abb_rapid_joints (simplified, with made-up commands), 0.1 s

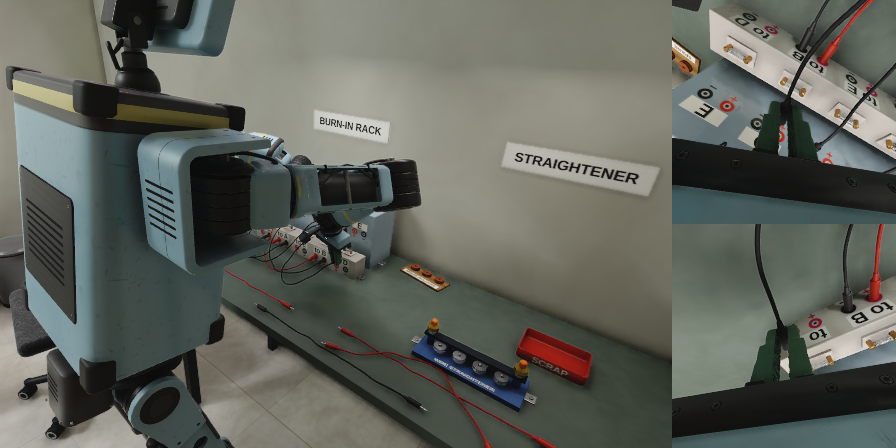R joints 98 23 -116 95 -115 57 -85, 503 -98 89, 32 4 -95, 18 98 11, 10. L joints 97 16 -106 79 -107 53 -95, 576 21 149, 37 -21 -90, -17 94 -29, 10. Torso joints 509. Base. Camera -292 -691 641, 73 55 -40, 62 -78 7
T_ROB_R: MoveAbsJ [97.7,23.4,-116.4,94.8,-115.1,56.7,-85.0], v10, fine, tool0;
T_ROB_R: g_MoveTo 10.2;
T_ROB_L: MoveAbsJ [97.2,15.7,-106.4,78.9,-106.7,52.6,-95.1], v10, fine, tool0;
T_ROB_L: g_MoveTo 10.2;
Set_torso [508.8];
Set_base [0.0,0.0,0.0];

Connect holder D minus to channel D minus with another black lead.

T_ROB_R: MoveAbsJ [93.7,22.5,-117.8,89.6,-116.8,50.4,-92.9], v300, fine, tool0;
T_ROB_R: g_MoveTo 0.2;
T_ROB_L: MoveAbsJ [94.4,13.4,-105.4,72.1,-103.9,48.1,-106.0], v300, fine, tool0;
T_ROB_L: g_MoveTo 0.2;
Set_base [-0.1,0.0,0.0];
